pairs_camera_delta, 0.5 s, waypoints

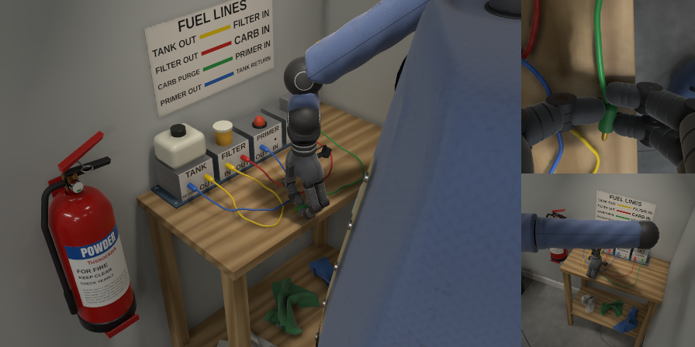R 109 90 1437, 4 82 57, 57 45 -69, 2, tips 0 -14 157, 15 6 160, -15 15 160. Base. Camera 919, -4 -82 -57

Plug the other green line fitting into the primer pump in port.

position x=-20 y=-57 z=-16 rotation rx=-0.7 ry=+4.8 rz=+3.6 grip=-2 thumb thumb_x=+0 thumb_y=+14 thumb_z=-8 index index_x=+0 index_y=-15 index_z=-9 middle middle_x=+0 middle_y=-16 middle_z=-8 | base forward=+0 left=+0 turn_left=+0.0
